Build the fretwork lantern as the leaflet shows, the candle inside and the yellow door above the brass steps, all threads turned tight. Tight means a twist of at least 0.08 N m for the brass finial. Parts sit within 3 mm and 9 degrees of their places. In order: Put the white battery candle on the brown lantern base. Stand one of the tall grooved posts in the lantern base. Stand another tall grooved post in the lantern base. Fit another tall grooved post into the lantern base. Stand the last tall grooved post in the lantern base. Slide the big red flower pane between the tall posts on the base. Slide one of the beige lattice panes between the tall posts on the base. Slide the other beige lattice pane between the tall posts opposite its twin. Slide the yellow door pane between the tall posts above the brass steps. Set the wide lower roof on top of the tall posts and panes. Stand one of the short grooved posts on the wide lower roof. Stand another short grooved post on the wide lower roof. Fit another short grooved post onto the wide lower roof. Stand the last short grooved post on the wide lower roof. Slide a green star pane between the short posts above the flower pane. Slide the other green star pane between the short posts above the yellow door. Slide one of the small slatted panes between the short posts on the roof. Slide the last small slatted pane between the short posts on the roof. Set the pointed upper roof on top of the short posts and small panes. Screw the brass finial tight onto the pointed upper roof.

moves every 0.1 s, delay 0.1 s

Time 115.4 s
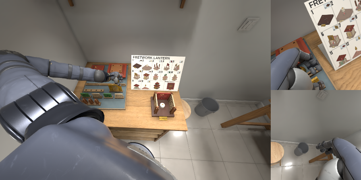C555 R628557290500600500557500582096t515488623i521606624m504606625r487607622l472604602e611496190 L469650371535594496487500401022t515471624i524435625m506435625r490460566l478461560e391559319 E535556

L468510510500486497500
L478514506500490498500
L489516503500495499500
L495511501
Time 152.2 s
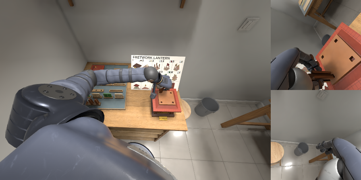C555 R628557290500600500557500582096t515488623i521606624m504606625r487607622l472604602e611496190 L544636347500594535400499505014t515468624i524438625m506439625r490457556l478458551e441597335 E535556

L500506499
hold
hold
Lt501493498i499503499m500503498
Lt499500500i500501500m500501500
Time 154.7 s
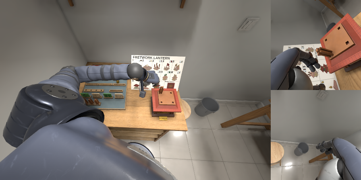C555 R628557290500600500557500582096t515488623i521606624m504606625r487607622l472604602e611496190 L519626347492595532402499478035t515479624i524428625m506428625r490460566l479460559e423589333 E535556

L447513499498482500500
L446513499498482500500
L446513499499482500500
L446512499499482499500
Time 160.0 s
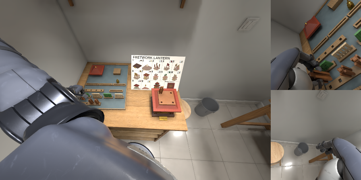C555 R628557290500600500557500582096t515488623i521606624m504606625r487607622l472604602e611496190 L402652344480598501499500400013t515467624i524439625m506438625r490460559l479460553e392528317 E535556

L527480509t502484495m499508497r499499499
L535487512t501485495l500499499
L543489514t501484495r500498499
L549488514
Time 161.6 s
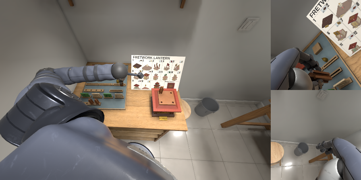C555 R628557290500600500557500582096t515488623i521606624m504606625r487607622l472604602e611496190 L480625355480598500498500400014t515468624i523438625m506439625r490457556l478459551e409587325 E535556

L547488496500500499500e548489535
L539490497e537468537
L535491498e535464533
L540489497e544464529
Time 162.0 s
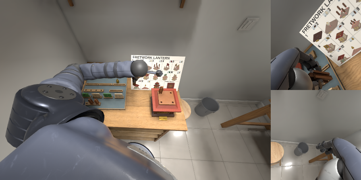C555 R628557290500600500557500582096t515488623i521606624m504606625r487607622l472604602e611496190 L500620354480598500498500400014t515468624i523438625m506439625r490457556l478459551e430587338 E535556

L547486496500500500500e552466525
L552485495e557470518
L554486494e556475511
L553487494e556479504
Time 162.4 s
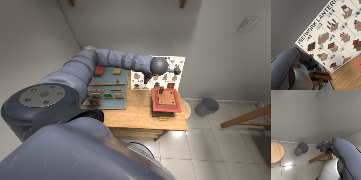C555 R628557290500600500557500582096t515488623i521606624m504606625r487607622l472604602e611496190 L520615352480598500499500400014t515468624i523438625m506439625r490457556l478459551e452572349 E535556

L552489493e554477500
L552494493e552472497
L552501494e553471492
L549513494e548478488
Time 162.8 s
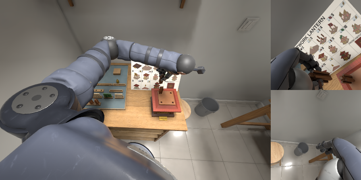C555 R628557290500600500557500582096t515488623i521606624m504606625r487607622l472604602e611496190 L542611349480598500499500400014t515468624i523438625m506439625r490457556l478459551e475562349 E535556

L544525495e543496484
L532536497e530513485
L518542498e520522487
L507536499
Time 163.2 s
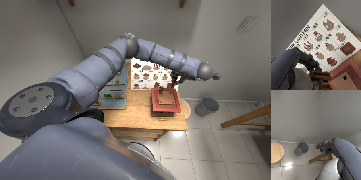C555 R628557290500600500557500582096t515488623i521606624m504606625r487607622l472604602e611496190 L561621348480598500499500400014t515468624i523438625m506439625r490457556l478459551e493559343 E535556

L502525499
L499513500t500484495
hold
L500500500
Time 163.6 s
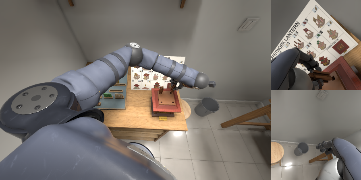C555 R628557290500600500557500582096t515488623i521606624m504606625r487607622l472604602e611496190 L563632347480598500499500400014t515468624i523438625m506439625r490457556l478459551e496565340 E535556

hold
L500501500
L500503500499500500500
L501507501498500501500
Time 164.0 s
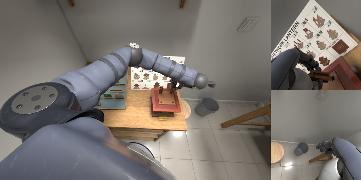C555 R628557290500600500557500582096t515488623i521606624m504606625r487607622l472604602e611496190 L563633347480598500499500400014t514468624i523439625m506439625r490457556l478459551e496566341 E535556

L501509501
L500510500
L500509500
L500508500
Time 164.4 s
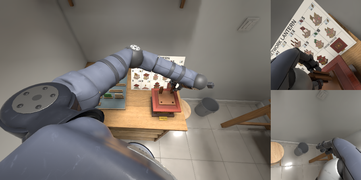C555 R628557290500600500557500582096t515488623i521606624m504606625r487607622l472604602e611496190 L564636347479598498499498400014t514468624i523439625m506439625r490457556l478459551e497568340 E535556

L499505500
L499502500
Li500507498m500509496
hold
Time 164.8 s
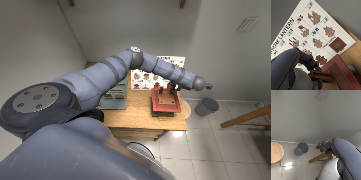C555 R628557290500600500557500582096t515488623i521606624m504606625r487607622l472604602e611496190 L564638348479598499499498400014t514468624i524439625m506439625r490457556l478459551e497569339 E535556

Lt501488496i500505498m500507497
Lt500496499i499502499m500502499
Lt500501500i499499500m500499500
Lt500502500i499498500m500498500
Lt500503500i500497500m499497500
Lt500504500i500496500m499496500
Lt501505500i500495500m500495500r500500503l500500503
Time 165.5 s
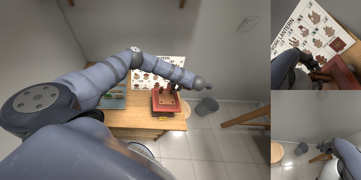C555 R628557290500600500557500582096t515488623i521606624m504606625r487607622l472604602e611496190 L564638347479598499499498400019t514470624i523436625m506436625r490457556l478459551e497569339 E535556

Lr500501504l500501503
L500498500r500502507l501502506
L500489500i501499501l500501503
L500479500r499499503l500500503
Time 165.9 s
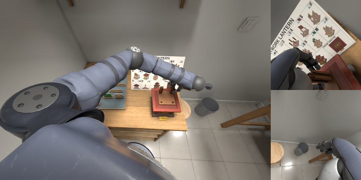C555 R628557290500600500557500582096t515488623i521606624m504606625r487607622l472604602e611496190 L564638347479598499499498400029t515475624i523431625m506431625r490459561l478460555e497569339 E535556

L500469500r500500502l500500502e497482506
L498464500t500504501i500497500m500497501r500500502e496478507
L490465500
L479470499500500501500r500501501l501500501
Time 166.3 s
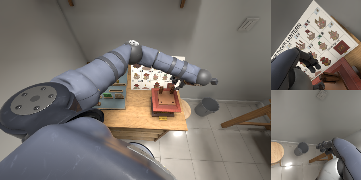C555 R628557290500600500557500582096t515488623i521606624m504606625r487607622l472604602e611496190 L563626347480598499498498400031t515476624i524430626m506430625r490459565l478460558e496562342 E535556

L465482499e470489515
L453494499500500501500l500501501e465483516
L447505500500500502500e460488515
L447510499e458498512
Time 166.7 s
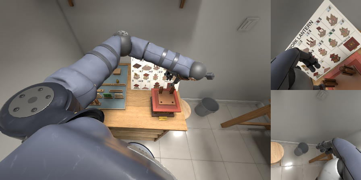C555 R628557290500600500557500582096t515488623i521606624m504606625r487607622l472604602e611496190 L549618347479598499498499400036t514479625i524428625m506428626r490460566l479461559e484556348 E535556

L448513498500500502500e458503509
L448514499500500502500e458504506
L448515499500500502500e457503504
L448515498499500502500e457504501
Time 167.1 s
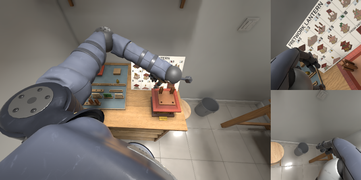C555 R628557290500600500557500582096t515488623i521606624m504606625r487607622l472604602e611496190 L527623347477597500498499400036t514479625i524428625m506428626r490460566l478461560e466556352 E535556

L448514499500499502500e456503499
L448514499500499502500e455503496
L448514499500500502500e455501493
L448514498500500502500
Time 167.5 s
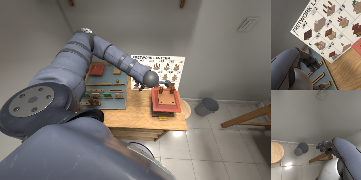C555 R628557290500600500557500582096t515488623i521606624m504606625r487607622l472604602e611496190 L504629346475597500499499400036t514479625i524428625m506428626r490460566l478461560e446557351 E535556

L448514498500500502500
L448514498500500502500
L448514499
L448514499500500502500
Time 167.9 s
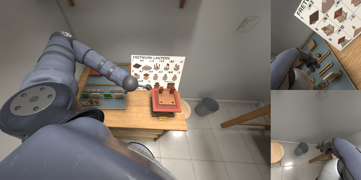C555 R628557290500600500557500582096t515488623i521606624m504606625r487607622l472604602e611496190 L482635345472596500499499400036t514479625i524428625m506428626r490460566l478461560e425557346 E535556

L448514499
L449514498
L448514498501500502500
L448514498
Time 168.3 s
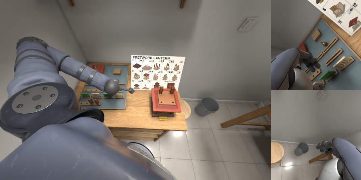C555 R628557290500600500557500582096t515488623i521606624m504606625r487607622l472604602e611496190 L459642345471596500499499400036t514479625i524428625m506428626r490460566l478461560e404556333 E535556

L448514499500500502500
L448513499
L448514499500500501500
L449515499501500501500
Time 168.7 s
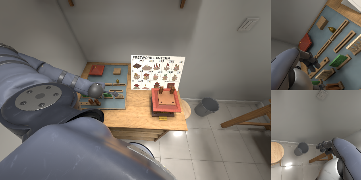C555 R628557290500600500557500582096t515488623i521606624m504606625r487607622l472604602e611496190 L437648344468595500499499400036t514479625i524428625m506428626r490460566l478461560e389551317 E535556

Re500500499 L453518499501500501500e492487486
L459521499500499501500e499492497
L472521499e504498506
L486518500500500501500e506504511
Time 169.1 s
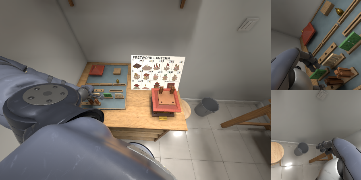C555 R628557290500600500557500582096t515488623i521606624m504606625r487607622l472604602e612496190 L416655344466594500499500400036t514479625i524428625m506428626r490460566l478461560e384546309 E535556

L496511500
hold
hold
hold
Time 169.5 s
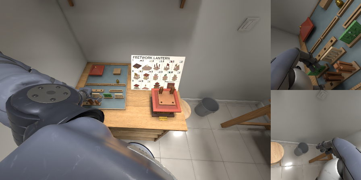C555 R628557290500600500557500582096t515488623i521606624m504606625r487607622l472604602e611496190 L413660343466594500499500400036t514479625i524428625m506428626r490460566l478461560e386547312 E535556

hold
L500508500
L499517501
L499521501
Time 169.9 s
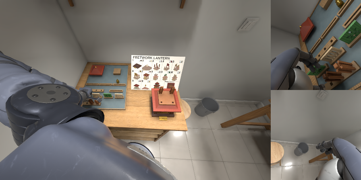C555 R628557290500600500557500582096t515488623i521606624m504606625r487607622l472604602e611496190 L413662344466594500499500400036t514479625i524428625m506428626r490460566l478461560e386548313 E535556

L500521500
L500519499
L500516499
L501509500
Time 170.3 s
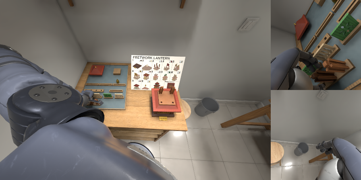C555 R628557290500600500557500582096t515488623i521606624m504606625r487607622l472604602e611496190 L412670343466594500499500400036t514479625i524428625m506428626r490460566l478461560e391554319 E535556

hold
hold
Lt501494500i500505500m500505500
Lt501488500i500512500m500511500
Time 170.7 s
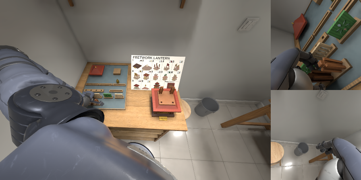C555 R628557290500600500557500582096t515488623i521606624m504606625r487607622l472604602e611496190 L412673344466594500499500400036t515479625i524428625m506428626r490460566l478461560e392556321 E535556

Lt501492498i500503499m500504498l501500499
Lt500497499i500503499m500503499l501500500
Lt500497499i500503499m500502499
Lt501488497i499508499m500508498r500499498l500499499
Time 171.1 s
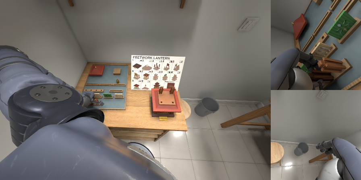C555 R628557290500600500557500582096t515488623i521606624m504606625r487607622l472604602e611496190 L413673344466594500499500400019t516470624i524435625m506436625r490460566l479461559e392556321 E535556

Lt500500501i500501501m500502501r500500501l500499500
Lt500497499i499500500m500501500r499500500
Lt501487496i499505498m500505498r500500498l500500498
Lt502477491i498510496m500510495
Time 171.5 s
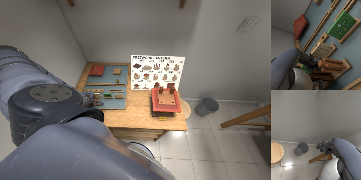C555 R628557290500600500557500582096t515488623i521606624m504606625r487607622l472604602e611496190 L413673344466594500499500400016t516469624i523437625m506438625r490460566l479460559e392556321 E535556

L499499499r500500497
L500493499t502478492i499512496m499511495r500500497l501499498
L500485500r500500497l501499498
L500475500r500500497l501499498
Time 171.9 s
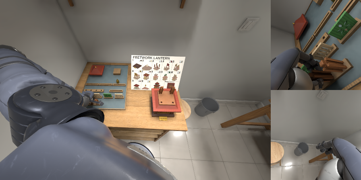C555 R628557290500600500557500582096t515488623i521606624m504606625r487607622l472604602e611496190 L413671343466594500499500400013t516466623i524437625m506438624r490460562l479460556e392555320 E535556

L501467500t501479492r500500497l500500498
L504457499500501500500
L508450499500503500500t501480493i498510497m500510496r500499497l500500498e484467468
L515450500500505500500e487469470
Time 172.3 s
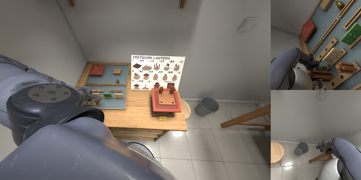C555 R628557290500600500557500582096t515488623i521606624m504606625r487607622l472604602e611496190 L414655343466594501498500400013t515467623i524438625m506438624r490460559l479460553e385545311 E535556

L523455501500508500500
L534467503500511500500t502482493r499499499l500499499
L543480503500514500500t502482494
L550490503500517500500t501483494i499509497m500509496r500498499l500499499
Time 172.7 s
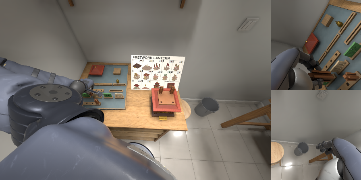C555 R628557290500600500557500582096t515488623i521606624m504606625r487607622l472604602e611496190 L425638344466594505484500401014t515467624i523438625m506438625r490459557l478459552e381536302 E535556

L553495503500518500500
L554496503500519500500
L555496502500519499500
L554496501500518499500
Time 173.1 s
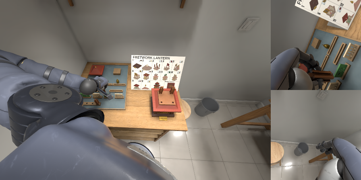C555 R628557290500600500557500582096t515488623i521606624m504606625r487607622l472604602e611496190 L448635346468594514458500409014t515467624i524438625m507438625r490457556l478458551e385543310 E535556

L554496500500518500500
L554496499500519500500
L554496497500519500500
L554496493500518499500
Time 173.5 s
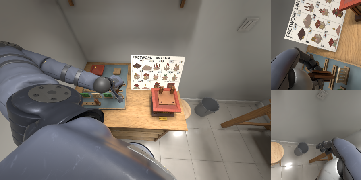C555 R628557290500600500557500582096t515488623i521606624m504606625r487607622l472604602e611496190 L472633346474594522435500424014t515467624i524438625m507438625r490457556l478458551e393554323 E535556

L553496489500518499500e531519527
L552496486500519500500
L552495486500519500500
L552495485500518499500
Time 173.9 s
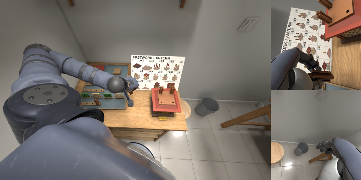C555 R628557290500600500557500582096t515488623i521606624m504606625r487607622l472604602e611496190 L495632341481594529416499445014t515467624i524438625m507438625r490457556l478458551e407563334 E535556

L552495486500518499500
L551495485500519500500e542509519
L551495485500519500500e543506517
L551495485500518499500e544505514
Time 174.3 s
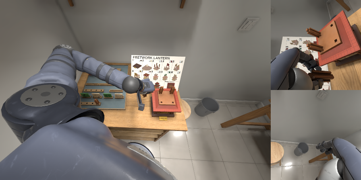C555 R628557290500600500557500582096t515488623i521606624m504606625r487607622l472604602e611496190 L518630335489594533405500470014t515467624i524438625m507438625r490457556l478458551e424569343 E535556

L550496485500518499500e542505511
L544499486500516500500e538502509
L536503489500513500500
L524508493500509499500
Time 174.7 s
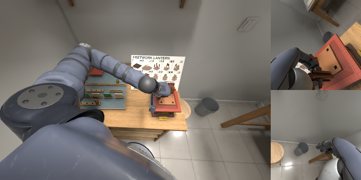C555 R628557290500600500557500582096t515488623i521606624m504606625r487607622l472604602e611496190 L538629329497594534400499494014t515467624i524438625m507438625r490457556l478458551e442571348 E535556

L513511496500505499500
L505508498
hold
hold
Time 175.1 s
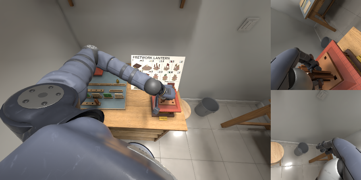C555 R628557290500600500557500582096t515488623i521606624m504606625r487607622l472604602e611496190 L544632328500594535400500501014t515467624i524438625m507438625r490457556l478458551e449573349 E535556

hold
L499502501499503500500
L498505503499505499500
L498508503499503499500
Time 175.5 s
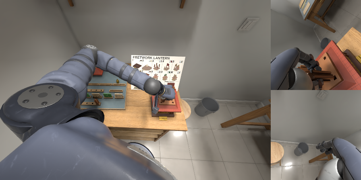C555 R628557290500600500557500582096t515488623i521606624m504606625r487607622l472604602e611496190 L544633328501594534400500504014t515467624i524438625m507438625r490457556l478458551e448573349 E535556

L498510501
L499511499
L500510499
L501506500
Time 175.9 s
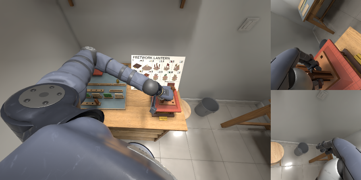C555 R628557290500600500557500582096t515488623i521606624m504606625r487607622l472604602e611496190 L543637328503594533400501505014t515467624i524438625m507438625r490457556l478458551e447574348 E535556

L500502500t502483494m499509496
hold
hold
Lt502487496i499507498m499507497
Lt501496499i500502499m500502499
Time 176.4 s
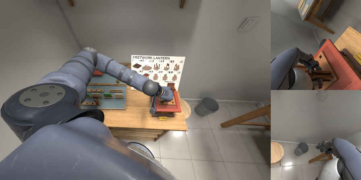C555 R628557290500600500557500582096t515488623i521606624m504606625r487607622l472604602e611496190 L543638328503594533400501505014t515467624i524438625m506438625r490457556l478458551e447575348 E535556

Lt500501500i500499500m500499500
Lt500502500i500498500m501498500
Lt500503500i500497500m500497500
Lt500504500i500496500m500496500
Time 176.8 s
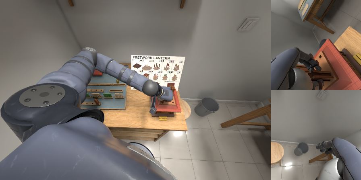C555 R628557290500600500557500582096t515488623i521606624m504606625r487607622l472604602e611496190 L543638328503594533400501505018t515469624i524436625m506436625r490457556l478458551e447575348 E535556

Lt500505500i500496500m500496500r500502504l501502502
Lt500504500r500501504l500501503
L500498500m500498500r500502507l500502506
L500489500t500502501l500501504
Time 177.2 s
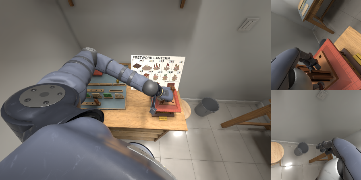C555 R628557290500600500557500582096t515488623i521606624m504606625r487607622l472604602e611496190 L543638328503594533400501505027t515474624i524431625m506432625r490458559l478459554e447575348 E535556

L500479500r500500503
L500471500r500500502l500500502e501481506
L499468500t500503500i500497501m500497501r500500502e500479506
L494473503500498501500
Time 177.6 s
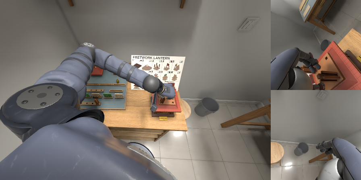C555 R628557290500600500557500582096t515488623i521606624m504606625r487607622l472604602e611496190 L543629328503594533400501505030t515476625i524431625m506431625r490459564l478461558e447571349 E535556

L486482506500494500500r500500501l501500501
L476493510500490500500i500499500m500499500
L466502515500486500500
L460507517500484500500
